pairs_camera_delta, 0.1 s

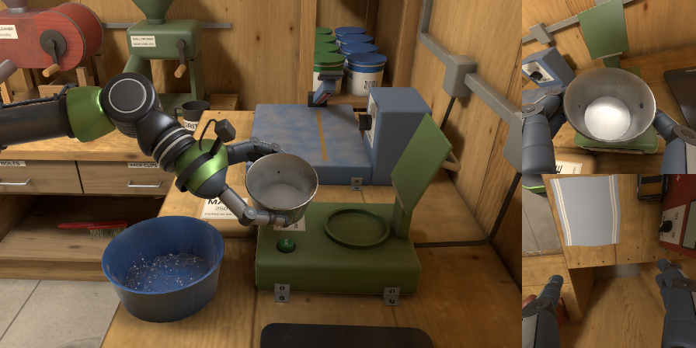R -79 421 -204, 1 87 50, 100 2 -5, 126, tips 0 -75 146, 12 74 147, -12 74 147. L 25 22 657, 90 27 34, 0 78 -63, 86, tips 0 52 145, 12 -54 147, -12 -49 146. Camera 1350, -1 -87 -49

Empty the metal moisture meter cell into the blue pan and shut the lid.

R: position x=+0 y=+0 z=+0 rotation rx=+0.0 ry=+0.0 rz=+0.0 | L: position x=+71 y=+1 z=+9 rotation rx=-18.7 ry=-3.1 rz=-4.3 grip=-15 thumb thumb_x=+0 thumb_y=-17 thumb_z=+0 index index_x=+0 index_y=+16 index_z=+0 middle middle_x=+0 middle_y=+14 middle_z=+0
